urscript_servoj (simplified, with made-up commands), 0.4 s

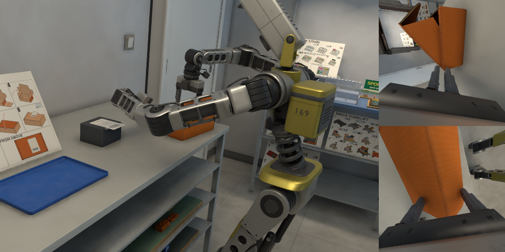R joints 100 14 -94 90 -84 87 -13, 443 -3 137, 6 0 -100, -100 2 -6, 88. L joints 62 37 -62 66 -51 70 -7, 541 100 102, -2 -91 -42, 31 39 -87, 13. Torso joints 428. Base. Camera -392 1252 540, 52 -80 -31, -82 -57 10
right: servoj([1.7393, 0.2513, -1.6404, 1.5780, -1.4671, 1.5263, -0.2342])
right: rq_move(50)
left: servoj([1.0875, 0.6478, -1.0782, 1.1586, -0.8870, 1.2174, -0.1210])
left: rq_move(225)
set_torso([0.428])
set_base([0.000, 0.000, 0.0000])

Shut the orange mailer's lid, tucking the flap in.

right: servoj([1.7381, 0.2514, -1.6421, 1.5779, -1.4708, 1.5239, -0.2351])
right: rq_move(51)
left: servoj([1.2375, 0.3699, -1.2212, 0.7844, -0.9957, 1.2432, 0.1468])
set_base([0.000, 0.000, -0.0001])
